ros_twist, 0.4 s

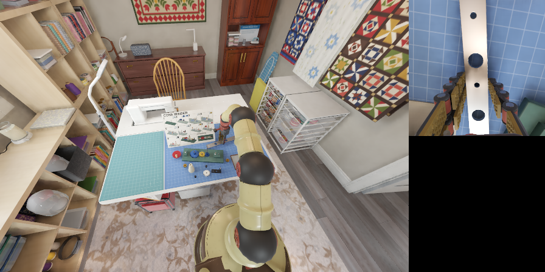R 722 -189 32, 0 0 -100, -99 -10 0, 37. Camera 55 168 988, 61 -18 -77, -28 -96 0

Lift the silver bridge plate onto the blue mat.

twist: {linear: {x: 0.001, y: -0.001, z: -0.016}, angular: {x: 0.00, y: 0.00, z: 0.00}}
gripper: {position: 0.027}
